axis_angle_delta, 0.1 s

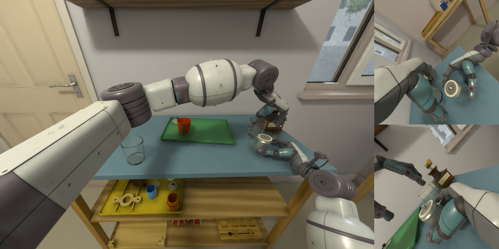R 837 -219 919, 49 85 -20, 87 -50 1, 94, tips 21 0 153, 34 115 155, 9 115 154. L 850 -192 1030, 27 10 -96, -37 93 0, 108, tips 21 5 153, 33 -123 155, 9 -124 154. Camera 254 22 1303, 85 22 -47, 25 -97 0

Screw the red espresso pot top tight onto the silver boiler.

right position: 0.0 0.1 0.0; gripper: 9.4; thumb: 0.0 0.1 0.0; index: 0.0 -0.1 0.0; middle: 0.0 -0.1 0.0
left position: 0.4 4.9 -0.1; rotation: -0.25 0.94 0.25 2.1; gripper: 10.3; thumb: 0.0 -0.2 0.0; index: 0.1 0.4 0.0; middle: 0.0 0.4 0.0
